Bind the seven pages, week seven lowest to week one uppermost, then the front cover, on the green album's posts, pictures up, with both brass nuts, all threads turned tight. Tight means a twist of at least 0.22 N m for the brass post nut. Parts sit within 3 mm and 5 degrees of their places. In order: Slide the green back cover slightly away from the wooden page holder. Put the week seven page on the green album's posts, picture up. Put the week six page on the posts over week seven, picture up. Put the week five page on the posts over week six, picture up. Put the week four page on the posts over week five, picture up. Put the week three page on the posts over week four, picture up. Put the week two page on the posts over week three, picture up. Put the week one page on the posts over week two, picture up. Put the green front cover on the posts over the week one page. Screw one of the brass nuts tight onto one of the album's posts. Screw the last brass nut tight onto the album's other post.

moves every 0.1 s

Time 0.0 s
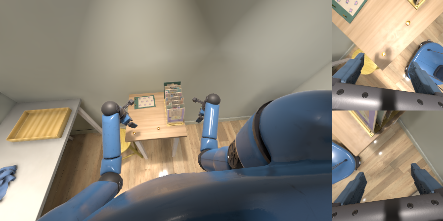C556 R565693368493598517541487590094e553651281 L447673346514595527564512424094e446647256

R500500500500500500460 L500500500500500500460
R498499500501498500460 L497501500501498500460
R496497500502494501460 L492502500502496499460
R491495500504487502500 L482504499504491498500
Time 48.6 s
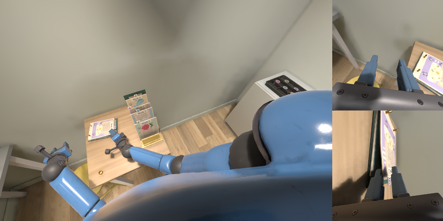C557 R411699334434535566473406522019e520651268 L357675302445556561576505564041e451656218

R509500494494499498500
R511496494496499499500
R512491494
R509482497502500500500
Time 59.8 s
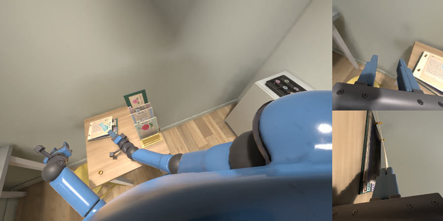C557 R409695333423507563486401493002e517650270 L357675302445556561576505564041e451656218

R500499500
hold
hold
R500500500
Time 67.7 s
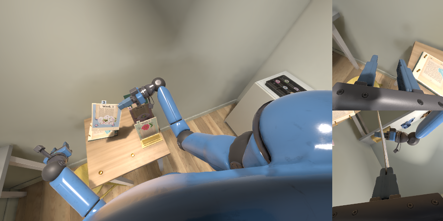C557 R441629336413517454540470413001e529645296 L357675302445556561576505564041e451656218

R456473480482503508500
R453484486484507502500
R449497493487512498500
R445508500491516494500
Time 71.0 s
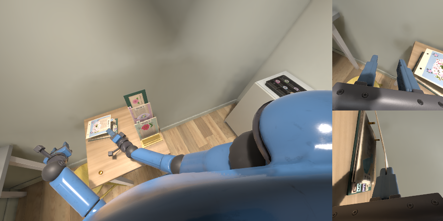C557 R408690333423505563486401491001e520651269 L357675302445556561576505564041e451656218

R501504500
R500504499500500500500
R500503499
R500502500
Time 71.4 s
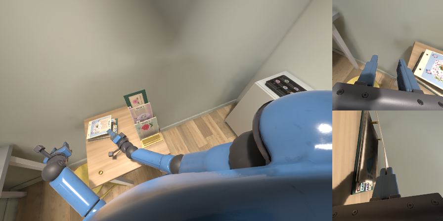C557 R409692333423506564485401491001e519650269 L357675302445556561576505564041e451656218

R501503500
R501503500
R500502500
R500502500
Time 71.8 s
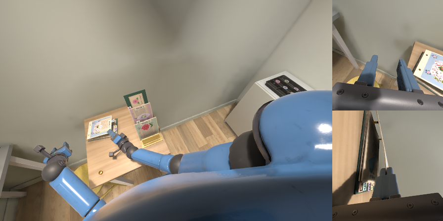C557 R409693333423506564485401491001e518650270 L357675302445556561576505564041e451656218

R500503500
R500503500
R499502500
hold
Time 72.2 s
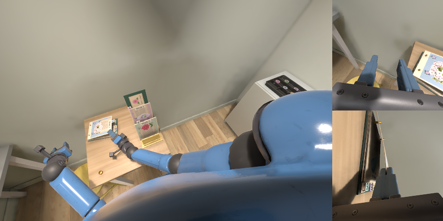C557 R409694333423506564485401491001e517649270 L357675302445556561576505564041e451656218

hold
hold
R501500500500500500518
hold
R500500500
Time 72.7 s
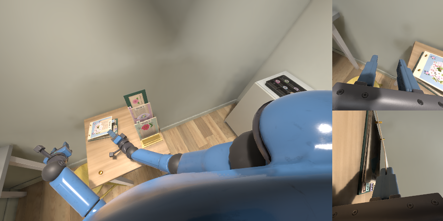C557 R409695333423506564485401491001e517649270 L357675302445556561576505564041e451656218

hold
hold
hold
hold
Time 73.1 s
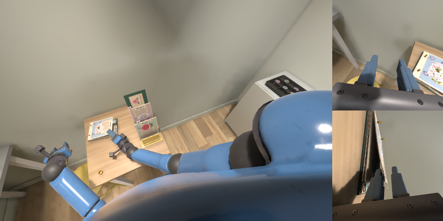C557 R409695333423506564485401491020e517649270 L357675302445556561576505564041e451656218

R501501501499501499500
R502502503497502498500
R503503503495502497500
R504504503493502496500
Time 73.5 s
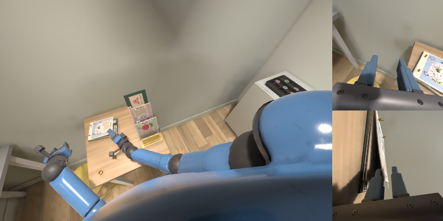C557 R409695334425509565483402495020e518650270 L357675302445556561576505564041e451656218

R503504502492503495500
R502503501491502495500
R501503499490501495500
R501503498491501496500
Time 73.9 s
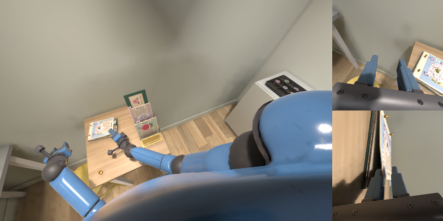C557 R410697335428525565476404510020e521651269 L357675302445556561576505564041e451656218

R501502497491500496500
R503503495492500496500
R505503493493500497500
R508502491494499497500
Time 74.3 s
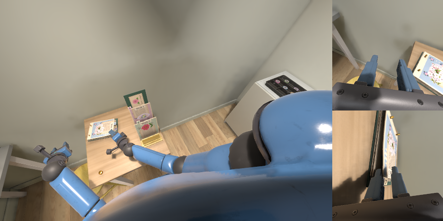C557 R411698333430535562471406521020e523652268 L357675302445556561576505564041e451656218

R510498490496499498500
R511493490498499499500
R511487492500499500500
R509477495503499502500
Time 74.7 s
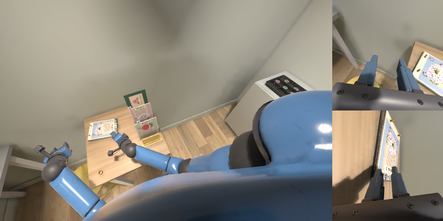C557 R415696329429540559469408525019e530654265 L357675302445556561576505564041e451656218

R504466498507497505500
R500455500512495507500
R498446502516494509500
R498439501520493510500
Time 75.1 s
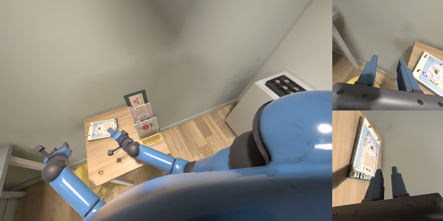C557 R417676328422523559477403507019e536655263 L357675302445556561576505564041e451656218

R498434498524491511500
R499434492526489511500
R501437485527488509500
R504440481528488508500
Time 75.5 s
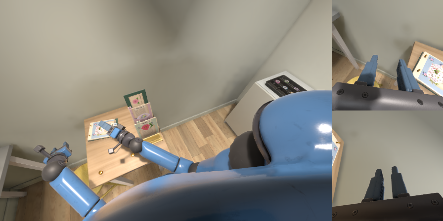C557 R416648324413490548493406467019e540656261 L357675302445556561576505564041e451656218

R506442479528487506500
R509444480527487505500
R512447483526487505500
R517449487526486504500
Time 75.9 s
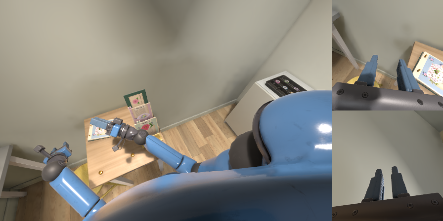C557 R420624316408468521509428432019e541656262 L357675302445556561576505564041e451656218

R522451492527486503500
R527457496527487500500
R532465499527488497500
R536477502526489493500
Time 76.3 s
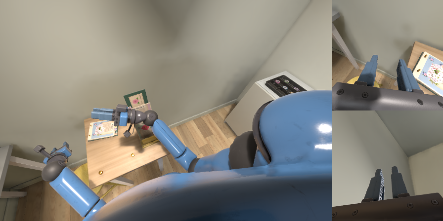C557 R430606313406466492523456413019e539655267 L357675302445556561576505564041e451656218

R539490504526491489500
R539504509524494485500
R538518515521497483500
R535530520517498481500
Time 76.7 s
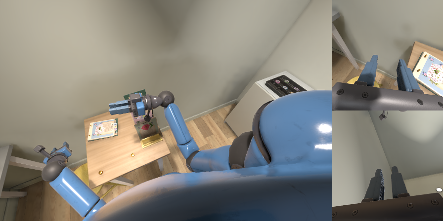C557 R449606317404497473527488404019e538654275 L357675302445556561576505564041e451656218

R532539525513500481500
R530545528510500481500
R529551529507500481500
R530554527505500482500
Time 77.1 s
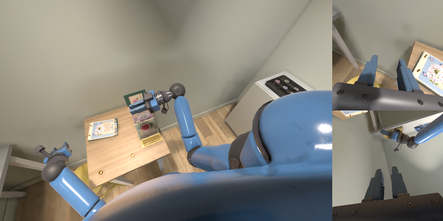C557 R464626328408529475525495403019e540653280 L357675302445556561576505564041e451656218

R532554523504499483500
R533551518502497484500
R531547512500497486500
R527541507500497489500
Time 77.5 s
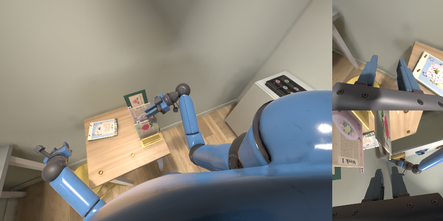C557 R478649336418551473527492404019e543653281 L357675302445556561576505564041e451656218

R521534503499496491500
R514527500499496493500
R507519498499497496500
R503512498
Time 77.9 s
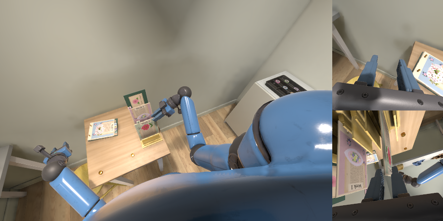C557 R485662337425558468531487406019e544653281 L357675302445556561576505564041e451656218

R501508499500499499500
R501504499
hold
hold
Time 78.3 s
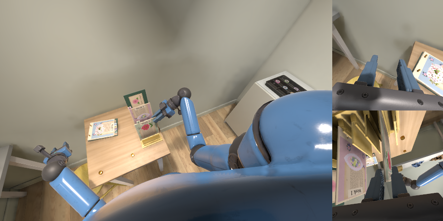C557 R485664336426558467532487406019e544653281 L357675302445556561576505564041e451656218

hold
R500500500500500500480
hold
hold
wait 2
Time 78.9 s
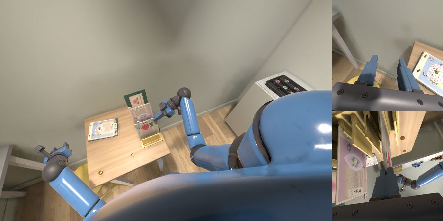C557 R485664336426558467532487406002e544653281 L357675302445556561576505564041e451656218

hold
R499498500
R499496500
R497492500500501501500
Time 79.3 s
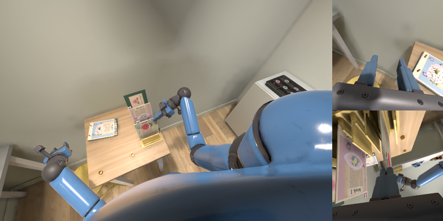C557 R485663336426558467532487406002e544653281 L357675302445556561576505564041e451656218

R493488499500502502500
R487483496499502504500
R478478493497501507500
R469473488495501510500
